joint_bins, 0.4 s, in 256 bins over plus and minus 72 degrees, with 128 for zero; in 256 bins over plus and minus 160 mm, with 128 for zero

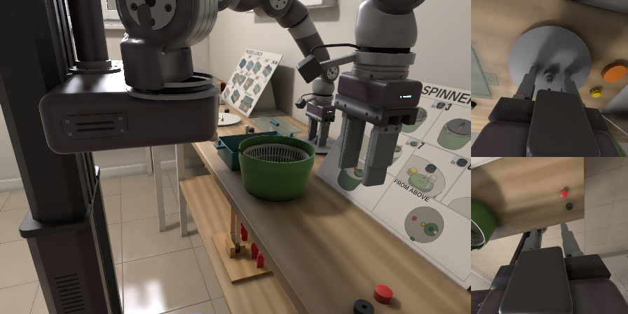R joints 30 4 33 122 0 21 -28, 293 -321 191, 1 0 -100, -4 -100 0, 45. L joints 1 69 13 59 0 39 -1, 572 200 25, 0 0 -100, 1 -100 0, 50. Torso joints 828. Base. Camera 9 -627 364, 29 87 -39, 95 -31 2

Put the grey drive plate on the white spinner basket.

128 128 128 128 128 128 128 123 128 128 128 127 128 129 128 0 128 128 128 128
